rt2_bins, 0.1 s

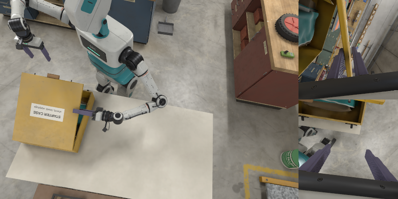R 368 -254 338, 0 0 -100, 47 -88 0, 96. L 469 131 254, 47 -88 0, 46 24 86, 21. Base. Camera 586 634 1330, -39 -17 -90, -60 79 11

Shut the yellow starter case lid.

0 128 128 128 128 128 128 64 126 127 124 131 125 128 215 128 128 128
